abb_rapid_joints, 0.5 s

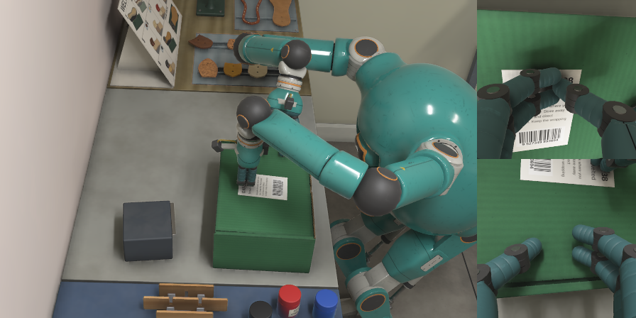R joints 112 46 -40 124 82 -90 111, 429 52 134, 30 52 -80, 95 -23 21, 29, tips 0 -23 145, 12 23 147, -12 23 147. L joints 143 70 -89 94 -57 87 -50, 519 137 130, -3 -21 -98, -24 -95 21, 0, tips 0 5 144, 12 -4 144, -12 -4 145. Torso joints 325. Base. Camera 833 1269 1231, -19 -72 -67, -98 21 5
T_ROB_R: MoveAbsJ [111.9,45.7,-40.3,124.5,81.5,-90.1,110.7], vmax, fine, tool0;
T_ROB_R: g_MoveTo 28.8;
T_ROB_R: Set_thumb [0.0,-23.0,145.0];
T_ROB_R: Set_index [11.5,22.9,146.7];
T_ROB_R: Set_middle [-11.5,22.8,146.9];
T_ROB_L: MoveAbsJ [142.7,70.3,-89.4,94.2,-56.9,86.6,-49.8], vmax, fine, tool0;
T_ROB_L: g_MoveTo 0.0;
T_ROB_L: Set_thumb [0.0,5.1,144.2];
T_ROB_L: Set_index [11.5,-4.0,144.3];
T_ROB_L: Set_middle [-11.5,-3.8,144.6];
Set_torso [325.5];
Set_base [0.0,0.0,0.0];

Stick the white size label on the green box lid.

T_ROB_R: MoveAbsJ [111.8,45.7,-40.6,124.5,81.4,-90.3,110.4], vmax, fine, tool0;
T_ROB_R: g_MoveTo 32.8;
T_ROB_R: Set_thumb [0.0,-27.0,147.0];
T_ROB_R: Set_index [11.5,23.0,146.7];
T_ROB_R: Set_middle [-11.5,22.9,146.8];
T_ROB_L: MoveAbsJ [145.1,76.2,-89.1,108.5,-56.3,83.7,-41.7], vmax, fine, tool0;
T_ROB_L: Set_thumb [0.0,-17.7,130.8];
T_ROB_L: Set_index [11.5,11.0,137.2];
T_ROB_L: Set_middle [-11.5,11.3,137.5];
Set_torso [324.4];
Set_base [0.0,-0.1,0.0];
